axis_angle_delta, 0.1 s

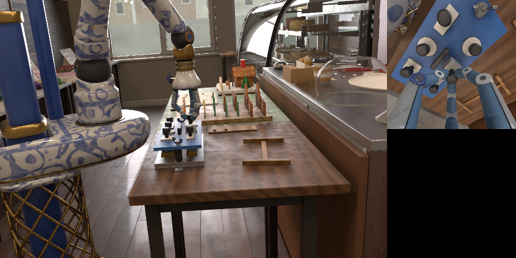R 326 -113 130, 0 0 -100, 96 -29 0, 16, tips 0 -14 146, 14 8 146, -16 9 146. Base. Camera -173 -1152 411, 42 86 -27, 89 -46 -7

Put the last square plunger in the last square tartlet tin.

position: 0.0 0.1 -1.6; rotation: -0.58 -0.80 -0.16 0.1; gripper: 0.1; thumb: 0.0 1.3 -0.7; index: -1.6 -1.0 -1.0; middle: 1.6 -0.9 -0.9
base: 0.0 0.0 0.0
